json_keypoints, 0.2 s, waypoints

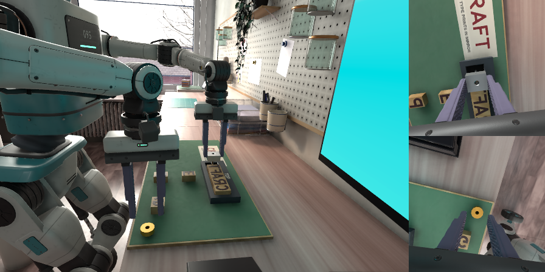R 366 -320 806, 0 0 -100, -98 -18 0, 44. L 527 -36 814, 1 0 -100, 100 9 1, 42. Base. Camera 458 -713 1104, 5 94 -32, 100 -4 4
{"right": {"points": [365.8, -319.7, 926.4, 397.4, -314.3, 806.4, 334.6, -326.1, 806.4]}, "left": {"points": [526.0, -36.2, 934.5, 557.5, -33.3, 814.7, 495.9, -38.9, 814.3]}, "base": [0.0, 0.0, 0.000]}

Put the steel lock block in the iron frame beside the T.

{"right": {"points": [365.5, -319.9, 926.2, 397.2, -314.5, 806.2, 334.3, -326.3, 806.2]}, "left": {"points": [525.1, -27.1, 934.5, 552.4, -24.3, 814.6, 498.6, -29.2, 814.4]}}
